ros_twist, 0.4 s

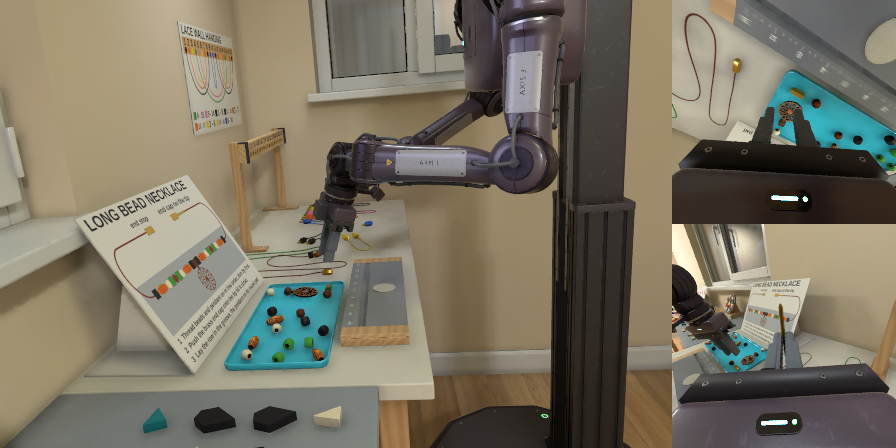R 456 -175 201, 71 71 0, 71 -71 0, 4. L 453 69 86, 30 -6 -95, -37 91 -18, 26. Base. Camera 305 1141 417, 11 -96 -24, -99 -9 -8

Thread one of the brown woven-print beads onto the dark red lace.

right_twist: {linear: {x: 0.000, y: 0.000, z: 0.000}, angular: {x: 0.00, y: 0.00, z: 0.00}}
right_gripper: {position: 0.000}
left_twist: {linear: {x: 0.001, y: 0.091, z: -0.069}, angular: {x: 0.04, y: 0.58, z: 0.36}}
left_gripper: {position: 0.026}
cmd_vel: {linear: {x: 0.000, y: 0.000}, angular: {z: 0.000}}
